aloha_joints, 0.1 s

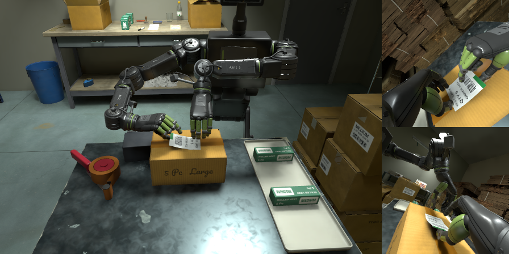R joints 62 56 -65 65 -20 77 95, 507 -247 157, -3 74 -68, 20 67 72, 24, tips 15 18 124, 15 71 126, 7 44 74, -10 40 66, -22 39 59. L joints 97 -11 -92 72 61 -85 85, 505 -169 167, -2 -1 -100, -100 0 2, 30, tips 15 -24 124, 21 -69 125, 4 -69 125, -13 -70 121, -27 -72 109. Torso joints 373. Base. Camera 1297 -122 680, -85 -7 -53, -8 100 0
[1.689, -0.190, -1.599, 1.263, 1.068, -1.478, 1.490, 0.32, 0.015, -0.024, 0.124, 0.021, -0.069, 0.125, 0.004, -0.069, 0.125, -0.013, -0.070, 0.121, -0.027, -0.072, 0.109, 1.076, 0.980, -1.133, 1.139, -0.343, 1.351, 1.666, 0.25, 0.015, 0.018, 0.124, 0.015, 0.071, 0.126, 0.007, 0.044, 0.074, -0.010, 0.040, 0.066, -0.022, 0.039, 0.059, 0.373, 0.000, 0.000, 0.000]

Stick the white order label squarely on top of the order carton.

[1.688, -0.184, -1.599, 1.270, 1.067, -1.478, 1.492, 0.32, 0.015, -0.024, 0.124, 0.021, -0.070, 0.125, 0.004, -0.070, 0.125, -0.013, -0.071, 0.121, -0.027, -0.071, 0.109, 1.075, 0.983, -1.132, 1.147, -0.342, 1.347, 1.669, 0.26, 0.015, 0.018, 0.125, 0.015, 0.072, 0.126, 0.006, 0.044, 0.074, -0.010, 0.040, 0.066, -0.021, 0.039, 0.059, 0.373, 0.000, 0.000, 0.000]
